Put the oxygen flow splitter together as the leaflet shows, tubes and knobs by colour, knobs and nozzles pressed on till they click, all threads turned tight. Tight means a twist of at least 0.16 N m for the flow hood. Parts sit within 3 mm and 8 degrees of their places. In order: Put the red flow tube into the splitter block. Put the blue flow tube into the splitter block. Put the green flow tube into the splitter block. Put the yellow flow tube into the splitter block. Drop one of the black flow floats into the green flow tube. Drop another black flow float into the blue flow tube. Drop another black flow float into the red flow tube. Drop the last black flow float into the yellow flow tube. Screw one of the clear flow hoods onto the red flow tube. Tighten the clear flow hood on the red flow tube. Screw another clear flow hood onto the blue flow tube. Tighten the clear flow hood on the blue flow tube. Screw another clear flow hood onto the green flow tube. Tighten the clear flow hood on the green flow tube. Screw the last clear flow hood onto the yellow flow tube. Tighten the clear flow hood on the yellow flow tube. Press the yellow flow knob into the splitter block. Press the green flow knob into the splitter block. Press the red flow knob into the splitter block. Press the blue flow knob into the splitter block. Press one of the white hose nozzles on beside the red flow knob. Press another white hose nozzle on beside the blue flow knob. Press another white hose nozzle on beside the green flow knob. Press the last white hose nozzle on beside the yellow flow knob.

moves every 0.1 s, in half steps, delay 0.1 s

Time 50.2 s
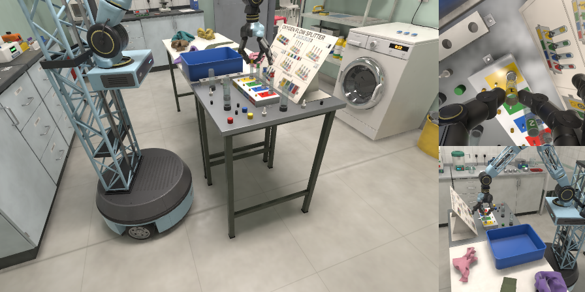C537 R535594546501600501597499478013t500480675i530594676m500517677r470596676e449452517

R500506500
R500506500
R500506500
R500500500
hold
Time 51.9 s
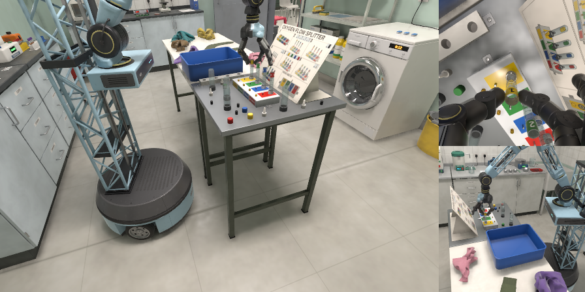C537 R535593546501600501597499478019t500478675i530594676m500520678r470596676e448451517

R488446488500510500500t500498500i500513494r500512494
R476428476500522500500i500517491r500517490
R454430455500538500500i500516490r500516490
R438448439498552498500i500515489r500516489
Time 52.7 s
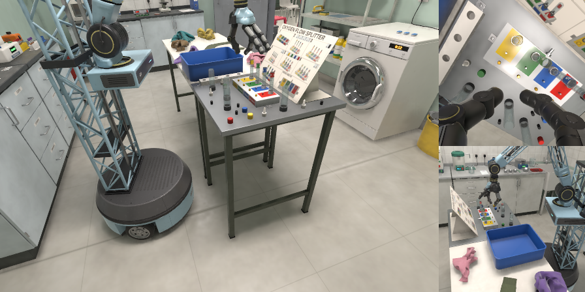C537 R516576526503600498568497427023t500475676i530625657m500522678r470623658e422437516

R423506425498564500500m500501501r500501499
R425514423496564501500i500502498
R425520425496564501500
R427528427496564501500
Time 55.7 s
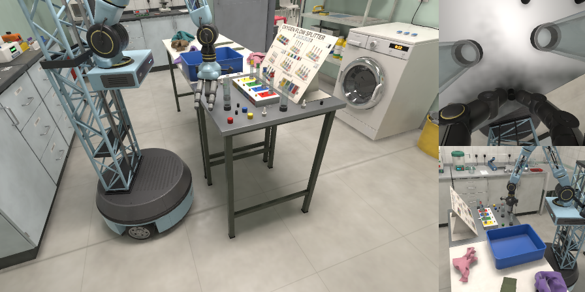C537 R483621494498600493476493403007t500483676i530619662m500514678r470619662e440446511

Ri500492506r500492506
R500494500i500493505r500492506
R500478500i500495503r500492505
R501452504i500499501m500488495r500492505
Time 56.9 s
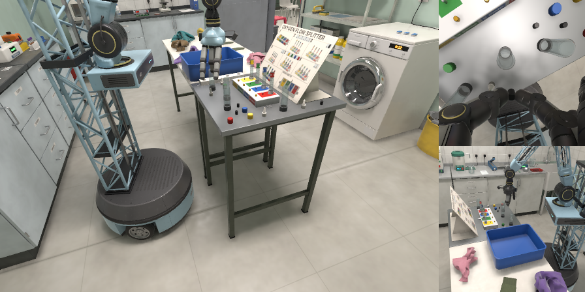C537 R492587509498600493476492403007t500483675i530605672m500514678r470599675e414434518

R582460572
R591470564
R598476557e561524512
R603484548
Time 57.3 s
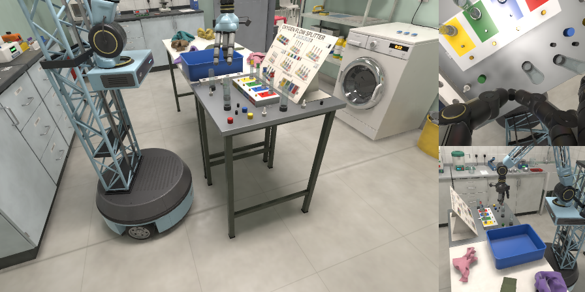C537 R509579523498600492475492404007t500483675i530605672m500514678r470597676e423437523

R609490537502502500500
R610502527
R608516515
R586530504
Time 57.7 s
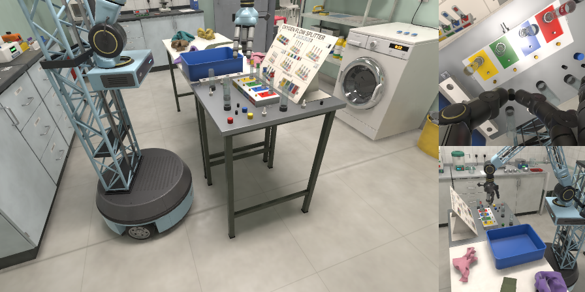C537 R534578530497600493474492404007t500483675i530605672m500514678r470597676e439446525

R553540500
R522536498
R506522497
R500508498
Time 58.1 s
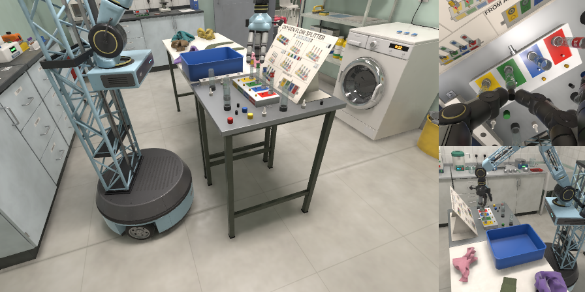C537 R541585530497600493474492404007t500483675i530605672m500514678r470597676e447451526

R498502498
hold
hold
hold
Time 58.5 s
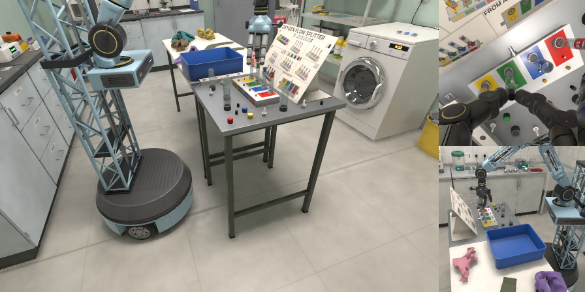C537 R541586530498600493474493404007t500483675i530605672m500514678r470597676e447451526

R500500500
R500504500
R500508500
R500510500
R500510500
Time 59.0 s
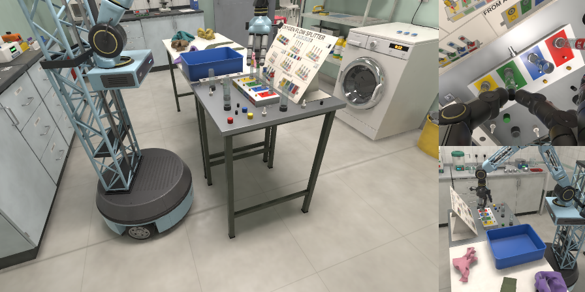C537 R541587530498600493474493404007t500483675i530605672m500514678r470597676e448452527

R500510500
R500508500
R500506500
R500506500
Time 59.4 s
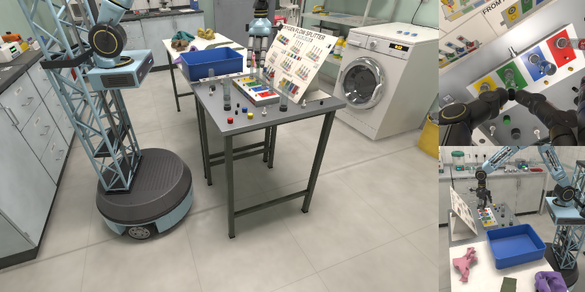C537 R541588530498600493474493404007t500483675i530605672m500514678r470597676e449452527

R500506500
R500506500
R500506498
R500500500
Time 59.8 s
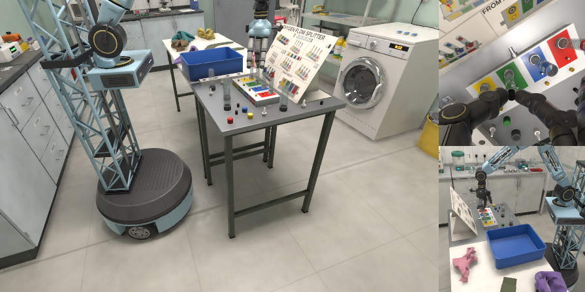C537 R541589530498600493474493404007t500483675i530605672m500514677r470597676e449452527

hold
hold
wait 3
R500498498t500507497m500490496
Rt500503499i500501499m500496499
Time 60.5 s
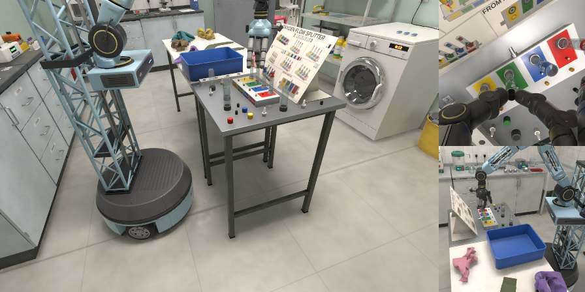C537 R541589530498600493474493404007t500483675i530605672m500514677r470597676e449452527

Rt500499500i500501500m500501500
Ri500501500
Rt500499500
R500498500t500499500m500500499
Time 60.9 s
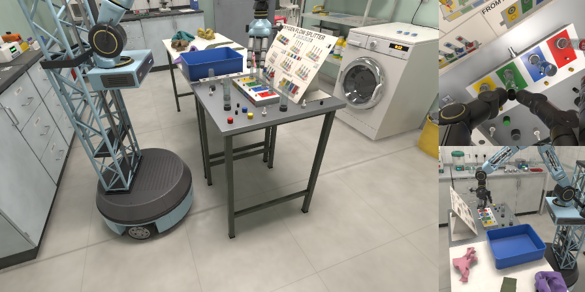C537 R541589530498600493474493404010t500482676i530605672m500516678r470597676e449452527

R500486500t500497500i500501499m500502500r500502499
R497470496t500493500i500506496m500507500r500508496
R484454474501500504500i500507495r500516491
R469450446501500508500t500496500i500514490r500516490
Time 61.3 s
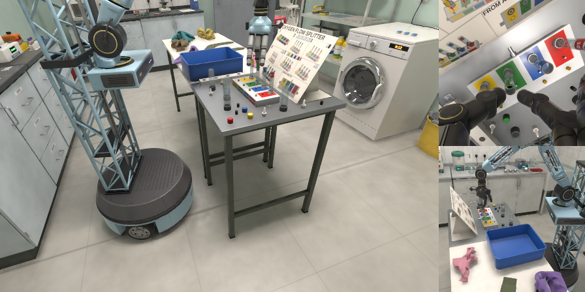C537 R540584529497600493474493404020t500477676i530607671m500521678r470605672e446450526

R456468418504502514500i500510492r500512492
R446492405505502515500i500509493
R443514400505500517500i500512490r500505496
R443522400505500515500i500513490r500505496
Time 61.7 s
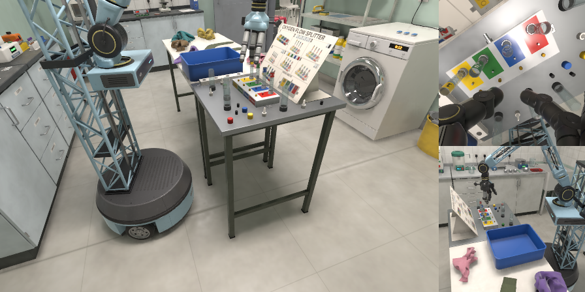C537 R530581511488599496474493404024t500475676i530614666m500523678r470616665e442447518

R446534401505502515500i500510492r500505496
R448544405503502516500i500505495r500505496
R452560415503500516500r500505496
R458574428502500514500r500505495
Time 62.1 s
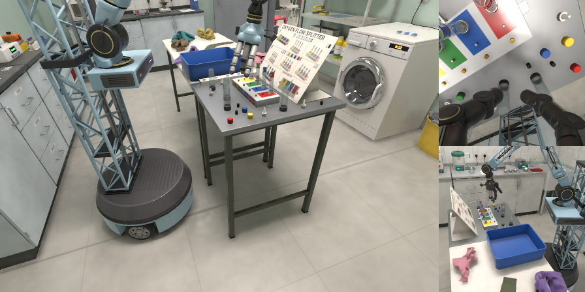C537 R518591490476597499475493403024t500475676i530624657m500523678r470621660e446450510

R469590444502500510500e547536464
R480596463r500504496
R489584480500500502500r500503497
R495560493r500503497
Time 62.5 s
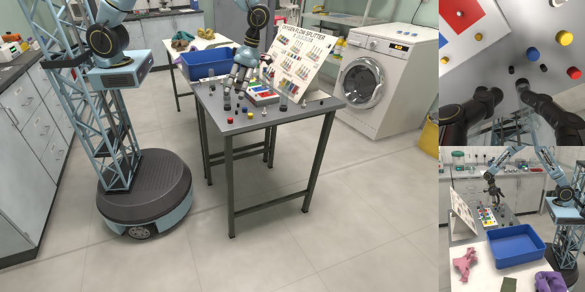C537 R514608483473596501475493403024t500475676i530624657m500523678r470621661e455457504

R498534498
R498516500r500503497
Rr500503497
R500500500r500503497
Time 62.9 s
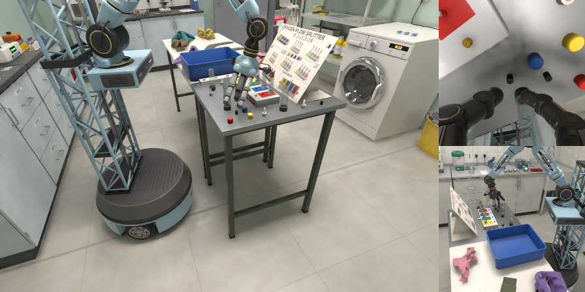C537 R514612483473596500475493404024t500475676i530624657m500523678r470617663e458459504

Rr500503497
Rr500503497
hold
R500506500r500505496
R500514502
R500526502r500505496
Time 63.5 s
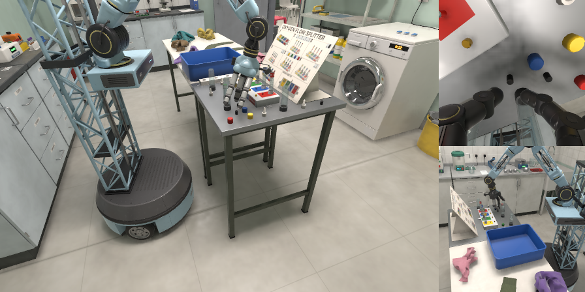C537 R514614483473596500475493404024t500475676i530624657m500523678r470620661e459460504

R500534502r500505496
R500534500t500503500m500497500r500504496
R500526500t500505500m500494500
R500514500r500503497
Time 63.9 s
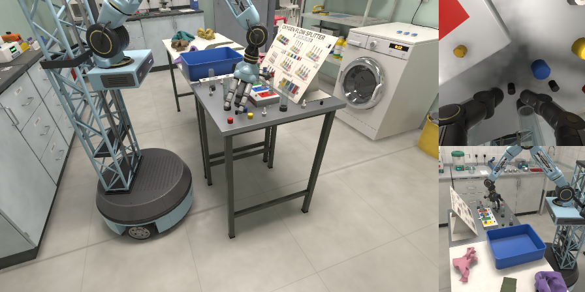C537 R514620483473596500475493403019t500477676i530624657m500520678r470621660e462463503

R500506500t500505500m500496500
R500502500t500505500m500496500
R500502500t500505500m500496500
Rt500502499i500499501m500496499r500503497
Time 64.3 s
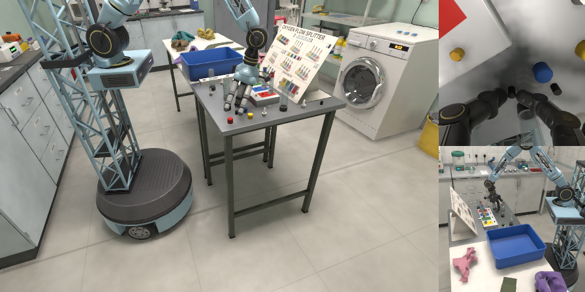C537 R514621483473596500475493403010t500482676i530624657m500516678r470621661e463464503

Rt500505498i500496504m500491497r500500499
Rt500507497i500493506m500487495r500496503
R500498500i500492506m500488495r500494505
R500488500t500508497i500492506m500488495r500495504
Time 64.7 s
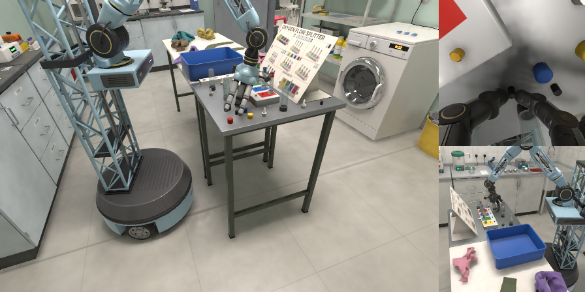C537 R514621483473596500475493403007t500483675i530618662m500514678r470613666e463464503

R502472502t500506498i500492506m500492497r500496503
R507444507t500503499i500492505m500496499r500498501
R514422512i500492505r500500499
R526412524t500504499i500492505m500494498r500502498
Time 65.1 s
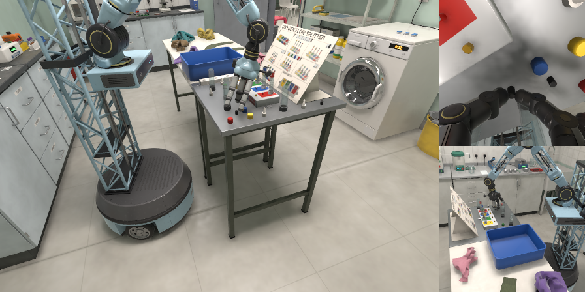C537 R515611484473596500475493404008t500483675i530608669m500514678r470608671e458459505

R538412536500500502500t500505499i500494504m500493497r500504497
R552418546t500506498i500493504m500491496r500504497
R557426552i500493504m500490496r500503498e495496517
R562432557t500507497i500494503m500489495r500502498e503502516
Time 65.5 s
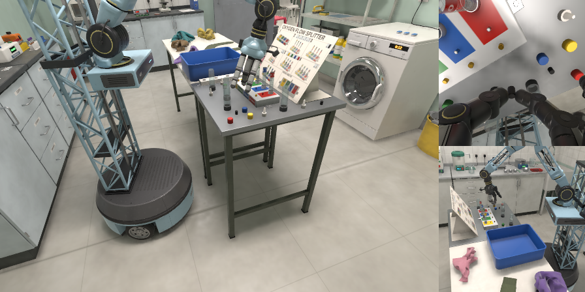C537 R526592494473596500475493404007t500483676i530599674m500514678r470606672e454456509

R566438558t500508497i500495502m500488495
R569444562r500503498
R569452564i500498501
R569470564
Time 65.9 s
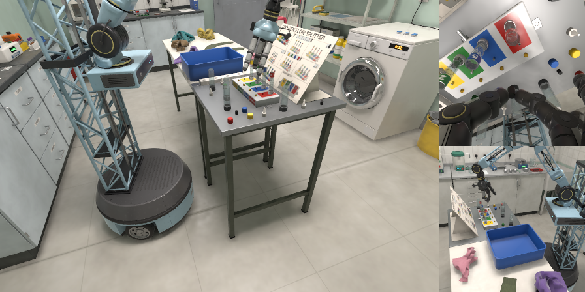C537 R540581506473596500475493404007t500484675i530596676m500514678r470605672e457458514

R564492559
R545518539
R519530519
R503526504
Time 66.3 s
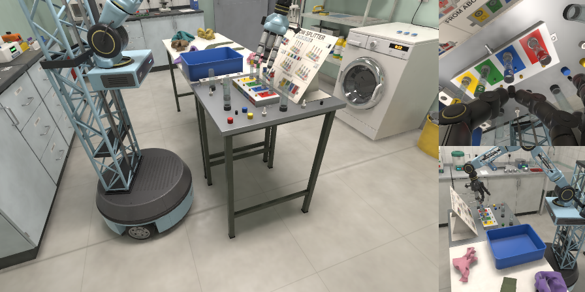C537 R547583513472596500475493404007t500484675i530595676m500514678r470605672e463464517

R500512500
hold
hold
hold
R500502500
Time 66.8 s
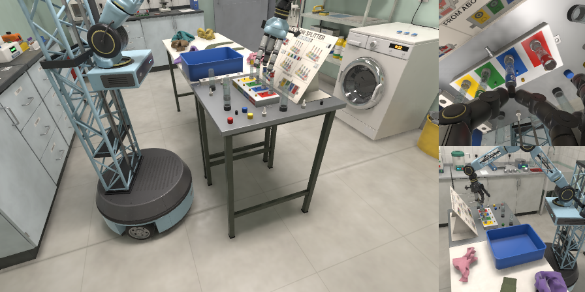C537 R547585514472596500475493404007t500484675i530595676m500514678r470605672e464464517

R500506500
R498510500
R498512500
R500510500
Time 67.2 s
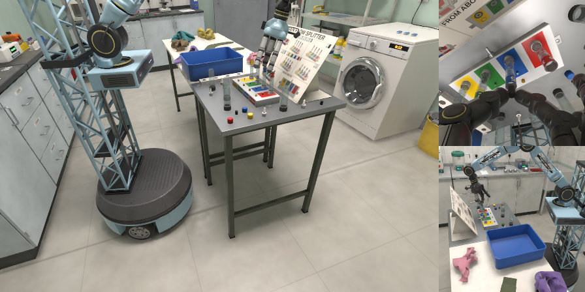C537 R547587514472596500475493404007t500484675i530595676m500514678r470605672e464465517

R500508500
R500506500
R500506500
R500506500
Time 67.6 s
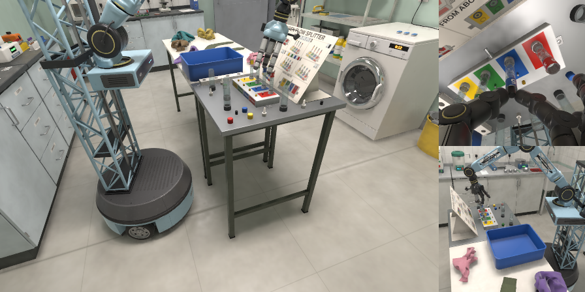C537 R547588514472596500475493404007t500484675i530595676m500514678r470605672e465466517

R500506498
R500506498
R500506500
R500506500
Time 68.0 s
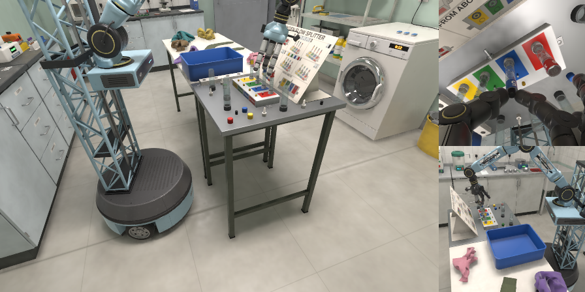C537 R547589514472596500475493404007t500484675i530595676m500514677r470605672e465466517

R500500500
hold
R500500500
hold
hold
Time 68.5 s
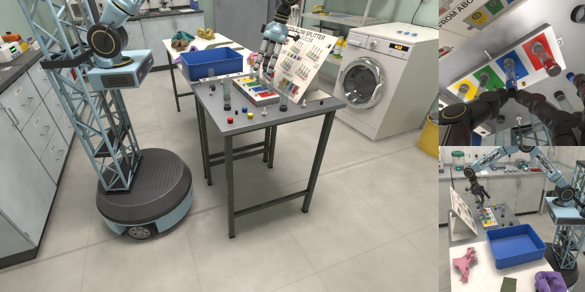C537 R547589514472596500475493404006t500484675i530595676m500514677r470605672e465466517

hold
R500498500t500504499m500494498r500501499
Rt500501500m500499500r500501500
Rt500499500m500501500r500501500
hold
Rt500499499m500500499
